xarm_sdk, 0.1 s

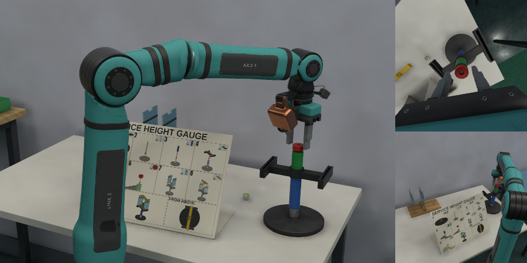R 526 -377 256, 0 0 -100, -41 -91 0, 49. Camera -1015 -723 840, 87 37 -34, 39 -92 0
arm.set_servo_cartesian([526.0, -377.5, 255.6, 180.0, 0.0, -24.2])
arm.set_gripper_position(381)

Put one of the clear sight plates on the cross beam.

arm.set_servo_cartesian([536.4, -357.5, 279.2, 180.0, 0.1, -22.2])
